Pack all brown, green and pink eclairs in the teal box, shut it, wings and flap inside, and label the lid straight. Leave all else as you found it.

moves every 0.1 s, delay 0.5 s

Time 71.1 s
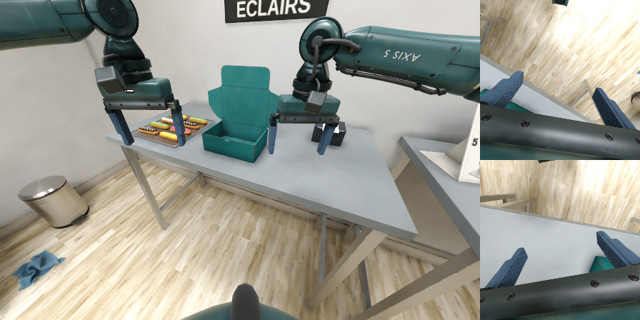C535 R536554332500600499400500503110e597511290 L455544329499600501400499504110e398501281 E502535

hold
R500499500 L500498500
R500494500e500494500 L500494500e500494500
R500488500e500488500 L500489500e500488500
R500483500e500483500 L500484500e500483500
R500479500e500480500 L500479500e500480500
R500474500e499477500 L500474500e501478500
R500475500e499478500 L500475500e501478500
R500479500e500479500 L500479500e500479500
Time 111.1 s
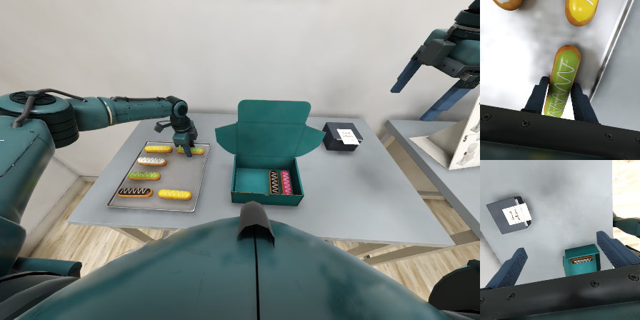C550 R602552335500600500493500400110e624512265 L450628369500600500510500600036e413544310 E504550

hold
hold
hold
L500486500e497490499
L501470499e493479497
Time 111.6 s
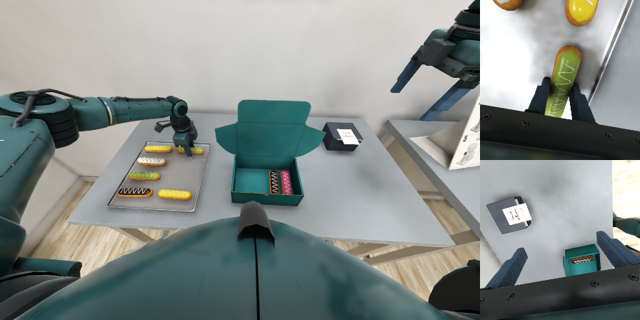C550 R602552335500600500493500400110e624512265 L450628369500600500510500599030e413544310 E504550

L503455492500497500500
L506451482500492500500
L511461466500486500500
L515477450499480500500e477480484
L518489442499476500500e481483485
L520495441499475500500
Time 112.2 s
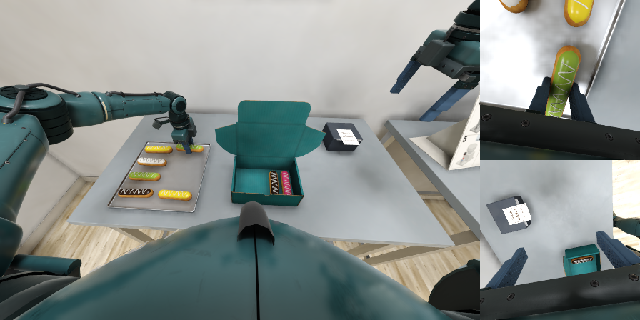C550 R602553335500600500493500400110e625512264 L450622369500600500510500599030e411540310 E504550

L525498444499473500500
L532499449499471500500
L544500463499469500500
L554501478499468500500e540496525
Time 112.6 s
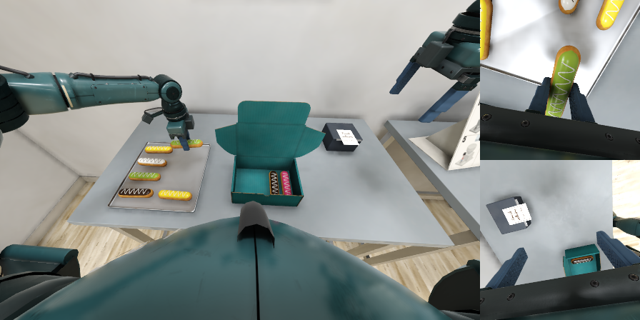C550 R602553335500600500493500400110e625512264 L454606354500600501490499599030e402530304 E504550

L561502492499468500500e552497528
L562502501499470500500e557501525
L562502505499471500500e558504520
L562501506500471499500e559506515
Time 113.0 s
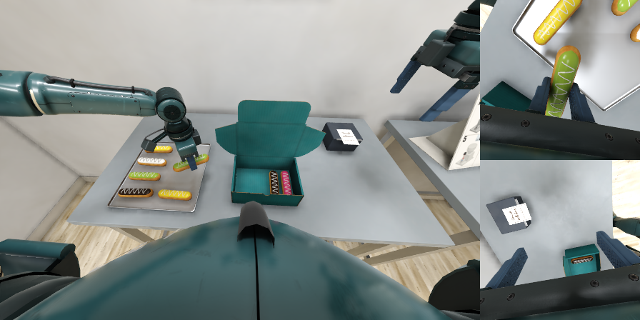C550 R602552335500600500493500400110e625512265 L465604330500600501451499587030e399526302 E504550

L558501506501473499500e554505509
L552501505500476500500e548505504
L539501504500482500500
L526500503501488499500
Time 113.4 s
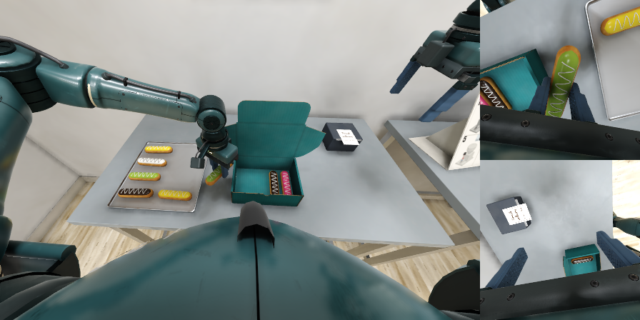C550 R602553335500600500493500400110e624512265 L490605325499600500417499556030e420525313 E504550

L512500502500494499500
hold
L500500501
hold
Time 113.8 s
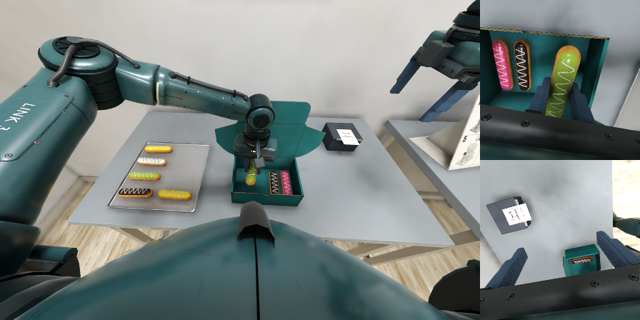C550 R602553335500600500493500400110e624512265 L516605327499600500402499518030e445527317 E504550

L500502500
L500511500
L500522500
L499531501
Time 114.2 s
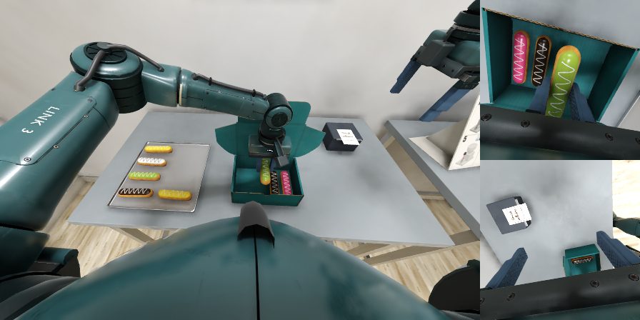C550 R602552335500600500493500400110e624512265 L523605327500600499400500507030e451529317 E504550

L499536500
L500532500501500500500e507514500
L501525500
L502517500
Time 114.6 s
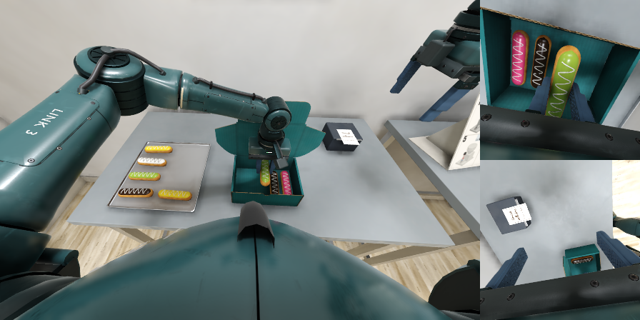C550 R602552335500600500493500400110e624512265 L523608328500600500400500507030e452530317 E504550

L504512499
L507507499
L508503500
L505502500
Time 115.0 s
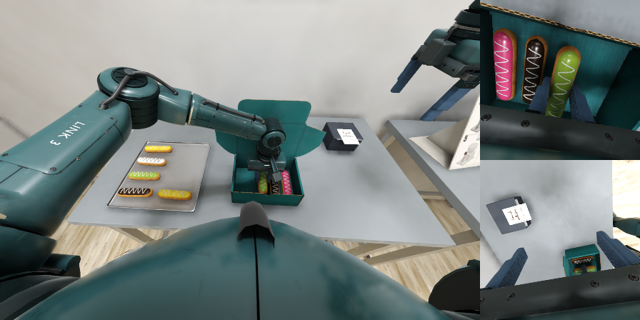C550 R602552335500600500493500400110e624511265 L523622328500600500400500507030e454537317 E504550

L502503500500500500506
hold
hold
hold
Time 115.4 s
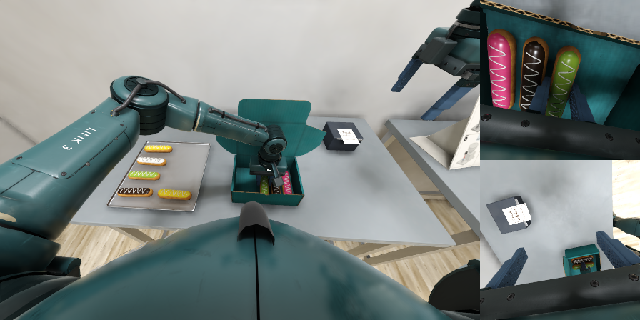C550 R602552335500600500493500400110e624512265 L525627328500600500400500507030e457540316 E504550

hold
hold
L500486500
L500470500
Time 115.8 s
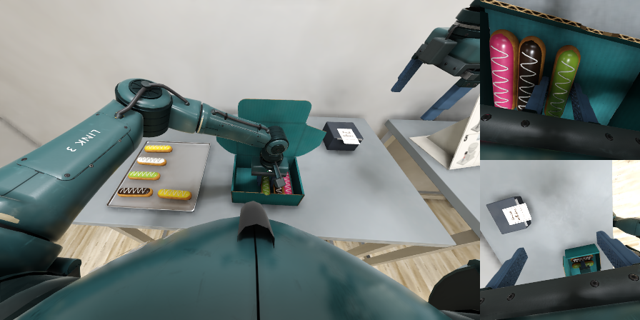C550 R602552335500600500493500400110e624512265 L526627327500600500400500507036e458542316 E504550

L499454500
L495448499499502500511e488469501
L475461498499509500500e471472501
L452481497500517500500e452482500
L440494496500522500500e443491497
L438497496500524500500e441493492
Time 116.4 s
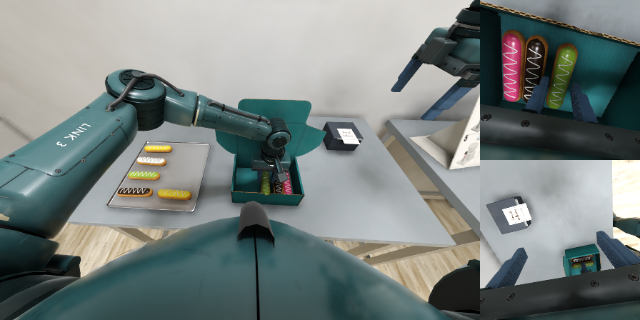C550 R602552335500600500493500400110e624512265 L526619327500600500400500507036e457538316 E504550

L438498496500524500500e442495487
L438499495499523500500e443497482
L437501495499523501500e443498477
L437503494500523501500e445501472
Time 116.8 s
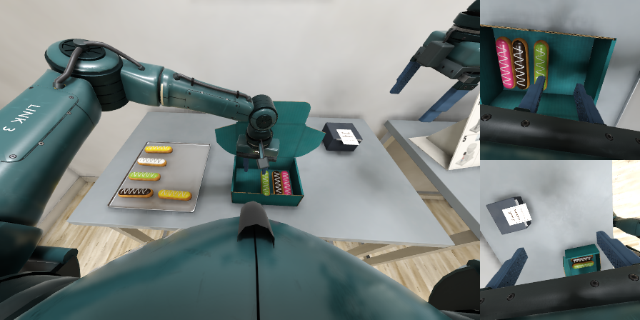C550 R602553335500600500493500400110e624512264 L512605327500600501403500525047e444528317 E504550

L438505493500523500500e447503467
L439506493500523500500e451504463
L439507494500522500500
L439508493500522501500
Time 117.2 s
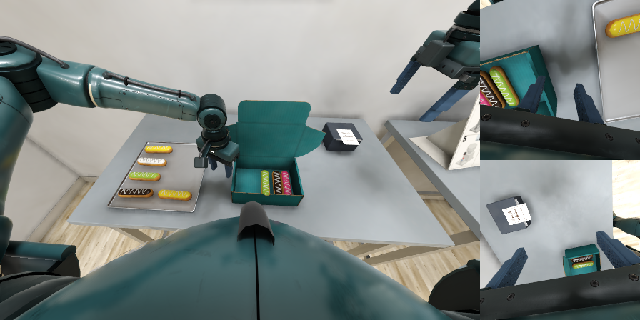C550 R602553335500600500493500400110e624512264 L484604325501600500418500557047e417525311 E504550

L439508493500523501500
L440508493500523500500
L441509493500522500500
L444508494500521501500
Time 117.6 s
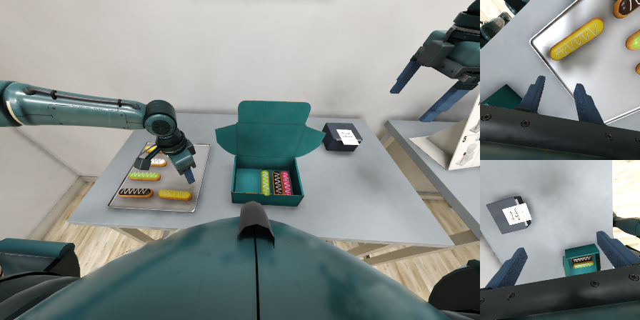C550 R602553335500600500493500400110e625512265 L457606323501600500442500582047e393526297 E504550

L455506495500517501500
L469504496500512501500
L484502498
L495501500500502500500
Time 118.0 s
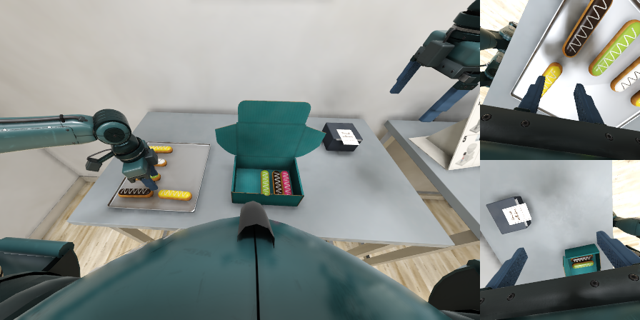C550 R602553335500600500493500400110e625512265 L430610320501600500473500596047e376531276 E504550

hold
hold
L499510502500502500500
L497521503500504500500
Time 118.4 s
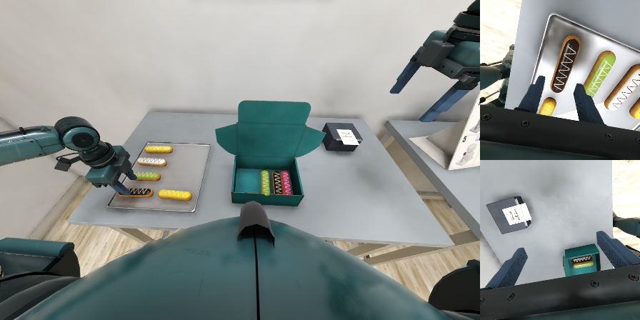C550 R602553335500600500493500400110e625512265 L412612318500600500495500600047e370536260 E504550

L497527503500504500500
L498527502501503500500
L499524501501502500500
L499519500500501500497
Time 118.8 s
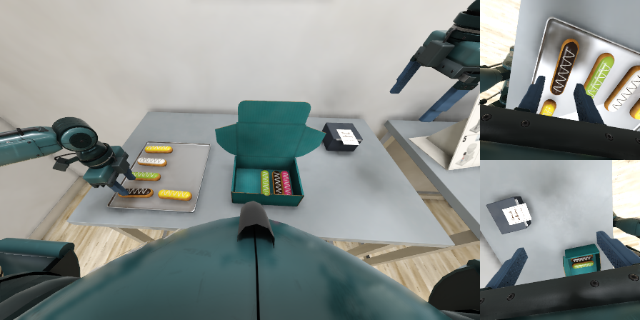C550 R602553335500600500493500400110e624512265 L412613318500600500496500600047e370536259 E504550

L499511500500500501496
hold
L501500500500500500497
hold
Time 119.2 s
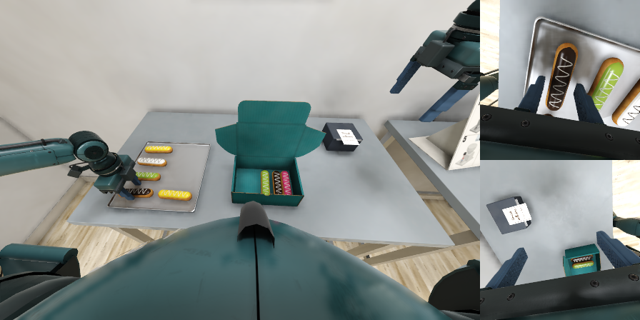C550 R602553335500600500493500400110e624512264 L411624319500600500502500600047e371537263 E504550

L500500500500500500497
hold
L500500500500500500497
hold
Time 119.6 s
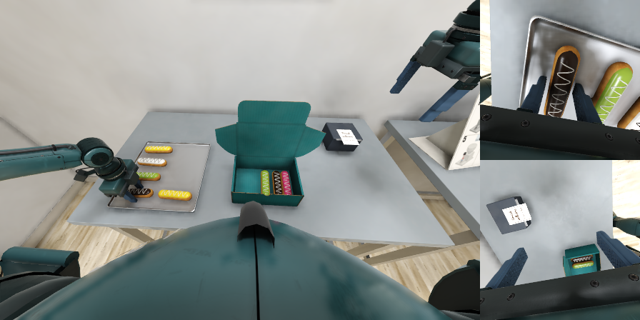C550 R602553335500600500493500400110e624512265 L411628319500600500502500600039e372538266 E504550

L500500500500500499497
hold
L500500500500500500497
hold
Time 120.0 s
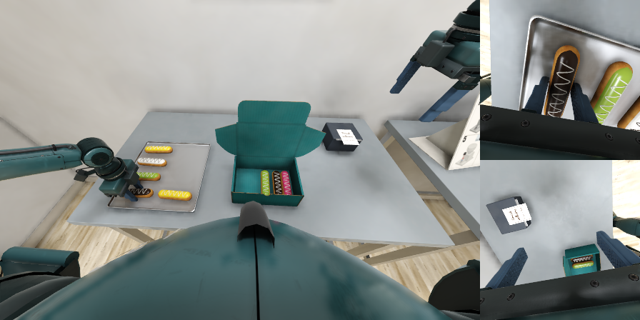C550 R602553335500600500493500400110e624512265 L411628319499600500502500600033e372538266 E504550

hold
L500500500500500500497
hold
hold
L500487500
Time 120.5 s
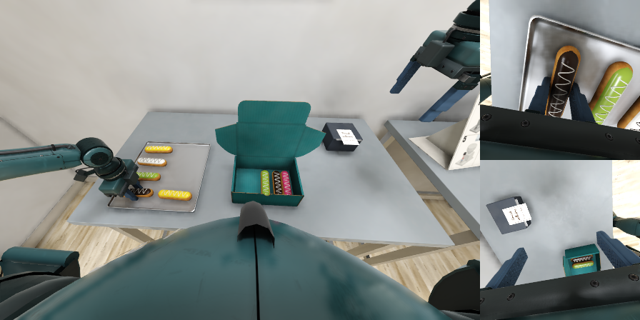C550 R602553335500600500493500400110e624512265 L411628319500600500502500600030e371538266 E504550

L501473500
L506460501500498500500
L514453502500495500500
L530460503500489500500
L544474504499483500500
L553487505499480500500
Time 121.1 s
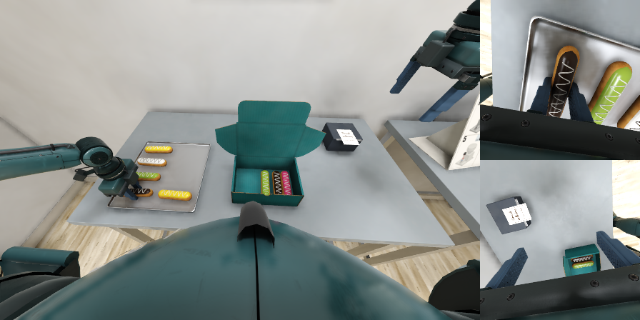C550 R602553335500600500493500400110e625512264 L411626319500600500502500600027e371537264 E504550

L557495506499479500500
L558498505500478500500
L557499505500478500500e531493546
L557499506500478500500e536493545
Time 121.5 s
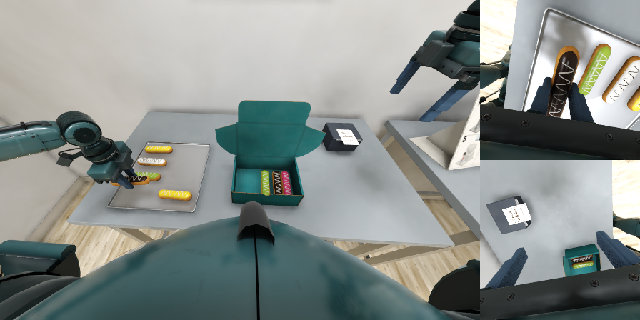C550 R602553335500600500493500400110e625512265 L418608320500600501493499600027e371535263 E504550

L557499506500478500500e542496543
L558499505500477500500e544497539
L557500505500476499500e545500534
L557500506500474499500e548501530
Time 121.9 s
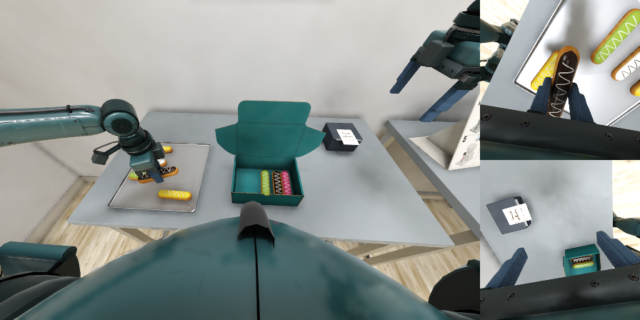C550 R602553335500600500493500400110e624512264 L442605322500600500463500593027e380532283 E504550

L557501506500473500500e550501526
L557502506500473500500
L556502506500472500500
L550501505500474500500
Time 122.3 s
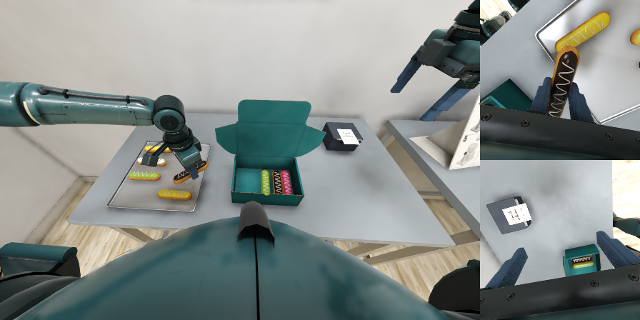C550 R602552335500600500493500400110e624512265 L468604324499600500434499575027e399529302 E504550

L542501505501478500500
L531501504501484499500e529500503
Re500499500 L520501502500490499500
L510500501500495499500
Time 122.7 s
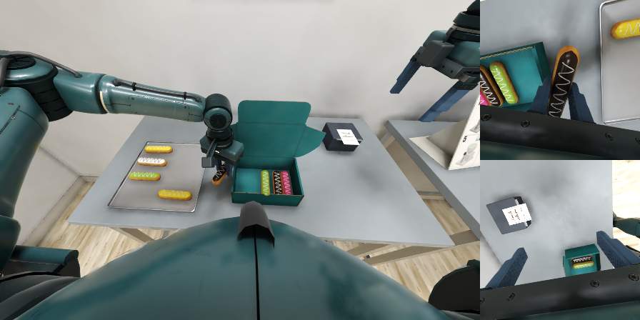C550 R602553335500600500493500400110e624512264 L493605326499600500410500543027e421531314 E504550

hold
hold
hold
L500510501
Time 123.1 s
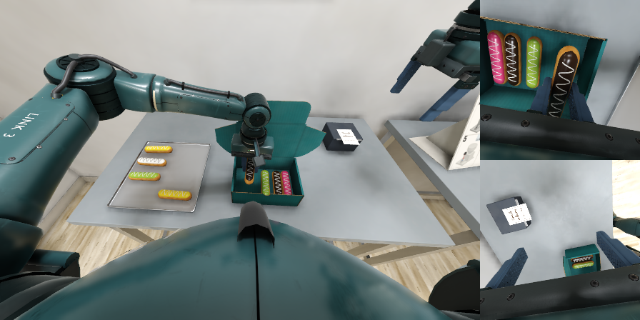C550 R602552335500600500493500400110e624512265 L512605328499600500401499511027e440532317 E504550

L499522500
L499532500
L500535500
L500531499
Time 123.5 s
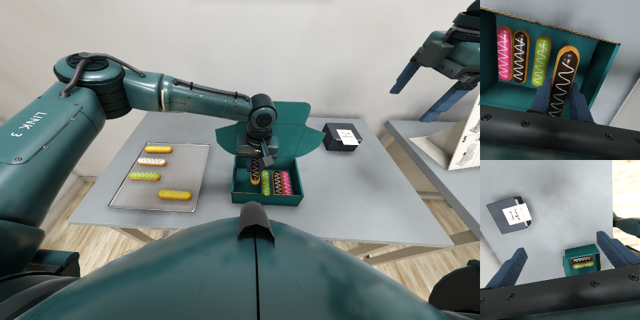C550 R602553335500600500493500400110e624512264 L515606328500600500400500507027e442532317 E504550

L500525500
L502518500
L504513500
L507507500
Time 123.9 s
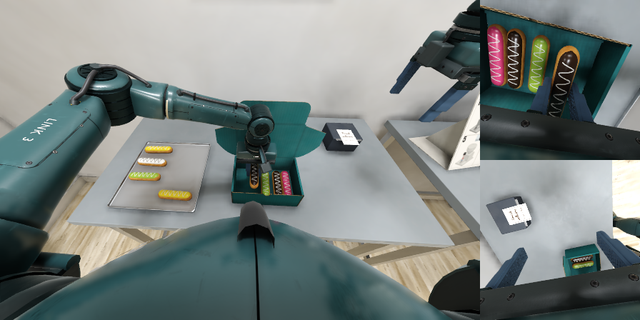C550 R602553335500600500493500400110e624512264 L514614328500600500400500507027e443537317 E504550

L508503499
L505502499
L502503500500500500508
hold
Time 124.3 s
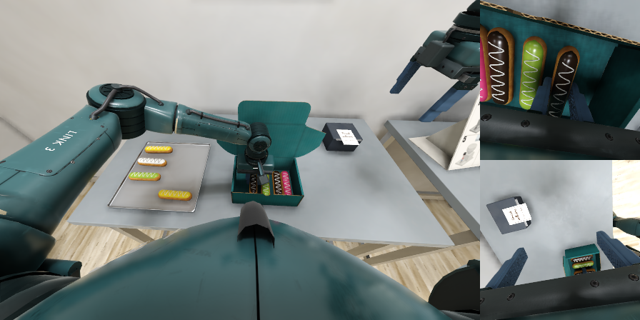C550 R602553335500600500493500400110e624512264 L515626328500600500400500507027e445544317 E504550

hold
hold
hold
hold
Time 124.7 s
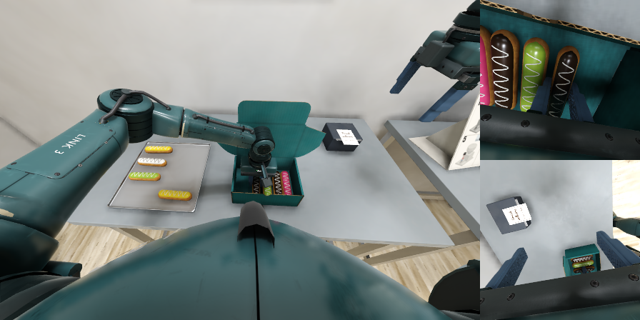C550 R602553335500600500493500400110e624512264 L517628328500600500400500507027e448546317 E504550

L500487500
L500472500
L500457500e494475502
Re500500500 L497451500500501500511e491469501
L480461498500509500500
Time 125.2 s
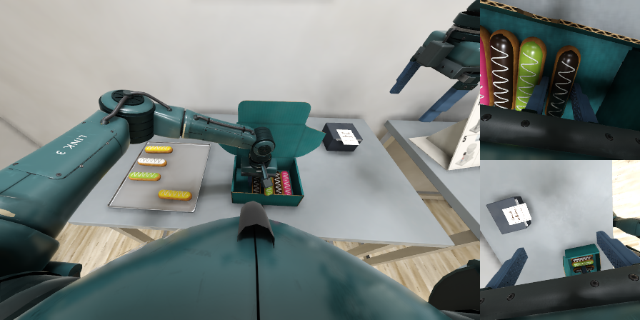C550 R602553335500600500493500400110e624512264 L518629328500600500400500507035e448547317 E504550

L461477496500519501500
L448489495500524500500
L443496495499527500500
L441499495499528500500e445495483
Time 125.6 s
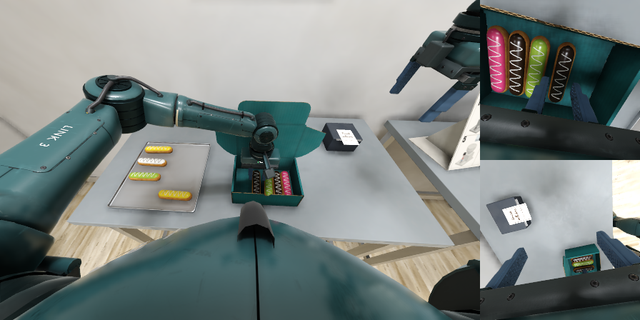C550 R602553335500600500493500400110e624512264 L518615328500600500400500507035e446540317 E504550

L441499496500528500500e448495479
L441500498500527500500e450498475
L442502501500526501500e453499472
L442505504500525501500e456502469
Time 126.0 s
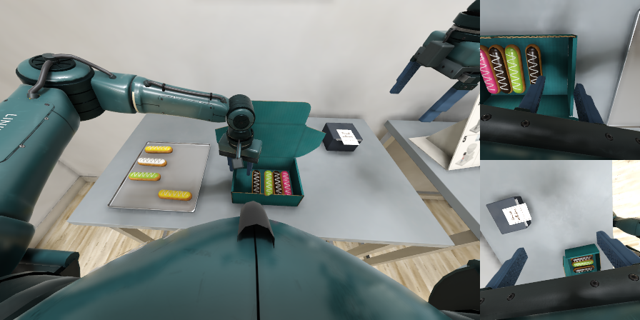C550 R602553335500600500493500400110e625512264 L500605326501600500406500535046e430532316 E504550

L442506507500525500500e459503466
L442507508500524500500e466504467
L443508510500523500500e472505469
L443508511500522501500e476505470
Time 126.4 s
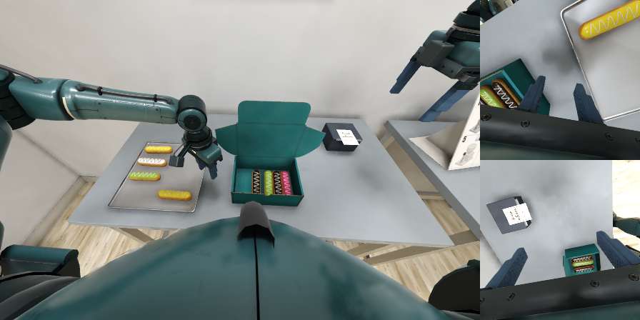C550 R602553335500600500493500400110e624512265 L474605326501600500429500571046e406531307 E504550

L443509511501522501500e480505472
L445508510501522500500
L449507509500521500500
L460506508500516501500
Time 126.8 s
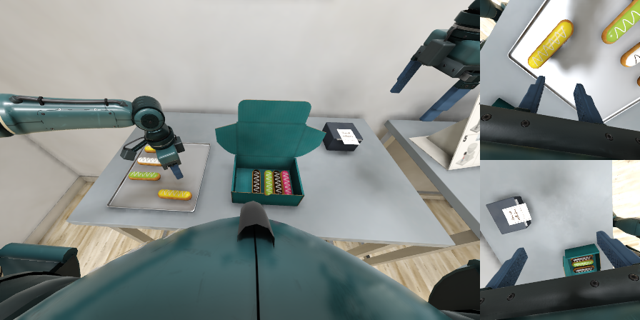C550 R602552335500600500493500400110e624512265 L448607329501600500459500591046e388531292 E504550

L473504506500511501500
L487502503500506500500
L496500501
hold
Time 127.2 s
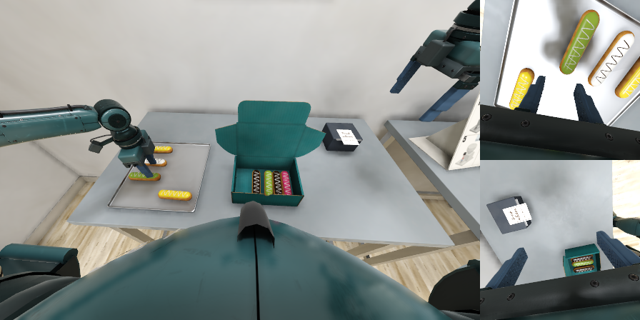C550 R602553335500600500493500400110e624512265 L423611334501600500491500600046e378534279 E504550

hold
L499510501
L498521501
L497527501
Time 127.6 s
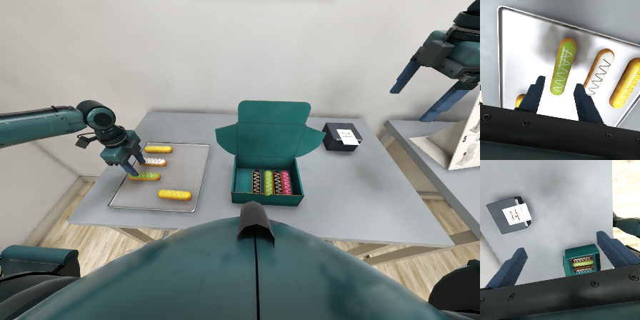C550 R602553335500600500493500400110e624512264 L413613336500600500505500600046e375535275 E504550

L498526501
L499523501e504503508
L500519501501500500497
L500510501501500500496
L500503499500500500497
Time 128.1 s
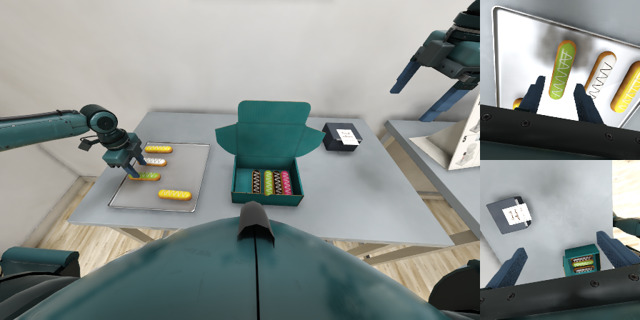C550 R602553335500600500493500400110e624512265 L412617336500600500505500600046e376536276 E504550

hold
L500500500500500500497
hold
L500500500500500500497
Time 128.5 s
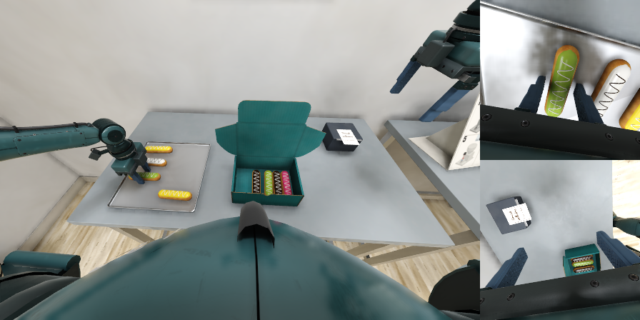C550 R602553335500600500493500400110e624512264 L412627337500600500505500600043e378538279 E504550

hold
L500500500500500500497
L500500500
L500500500500500500497
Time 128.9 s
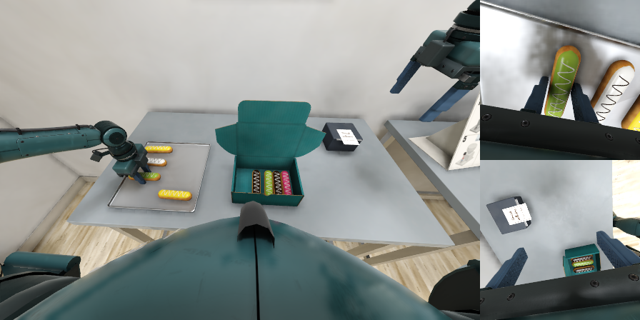C550 R602553335500600500493500400110e624512265 L412628336500600500505500600037e378539279 E504550

hold
hold
hold
L500486500
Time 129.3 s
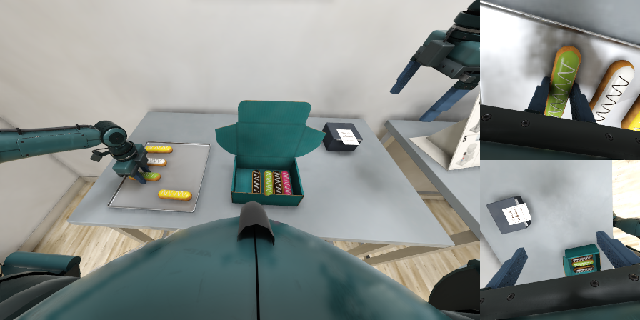C550 R602553335500600500493500400110e624512264 L412628336500600500505500600031e378539279 E504550

L502470500
L509457499500497500500
L518452496500493500500
L535461493500487500500
L551477491499481500500e511489519
L559490489499478500500e518489529
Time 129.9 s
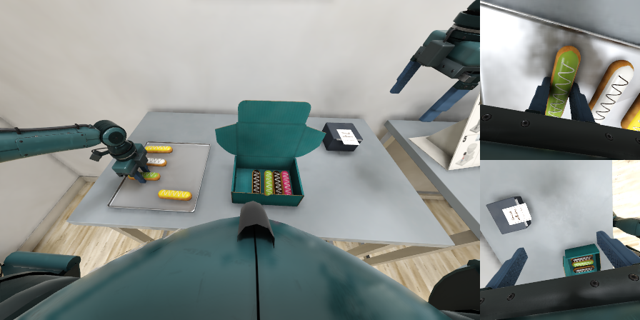C550 R602553335500600500493500400110e624512264 L412626336500600500505500600030e377538278 E504550

L560496488499477500500
L560499488499476500500
L560499488500476500500
L561499490500475500500
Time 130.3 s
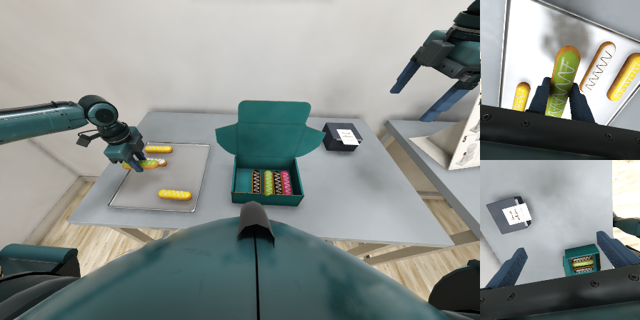C550 R602553335500600500493500400110e624512265 L421607335500600501494499600030e376534276 E504550

L561500492499473500500e541496536
L560500497500471500500e546495534
L559500500500468500500
L559501503500466499500
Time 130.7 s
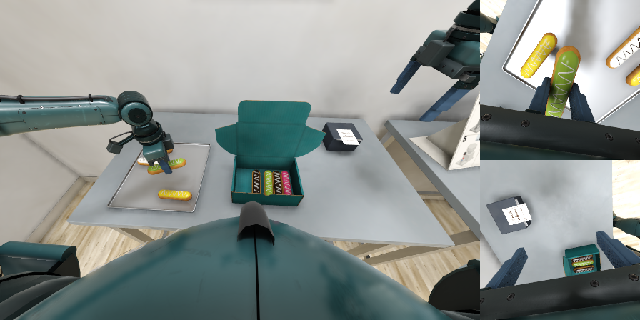C550 R602553335500600500493500400110e624512265 L447604329500600500461500592030e386531290 E504550

L556502506500466499500
L548502507500470500500
L539502506500475500500e538501510
L528501504500481500500
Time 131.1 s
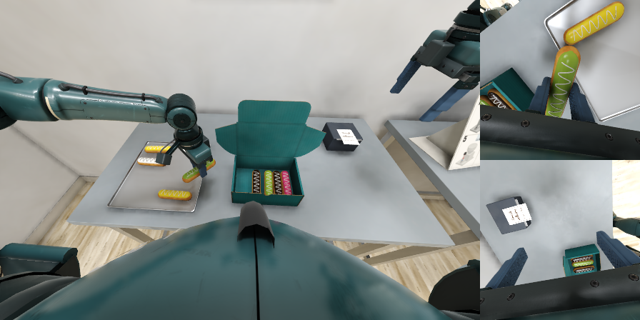C550 R602552335500600500493500400110e624512264 L474604326499600500428499569030e404529306 E504550

L518500503501488499500
L509500502501494499500
hold
hold
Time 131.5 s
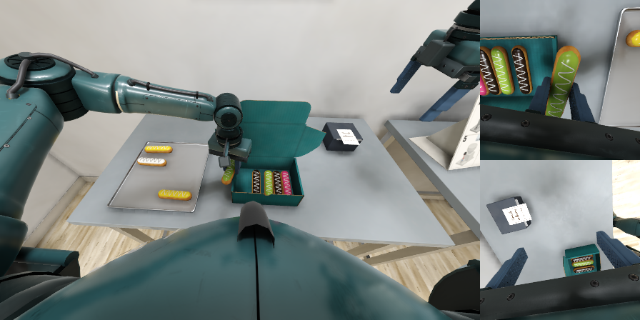C550 R602552335500600500493500400110e624512264 L498605327499600500404499527030e426532315 E504550

hold
L499511500
L500524500
L500533500
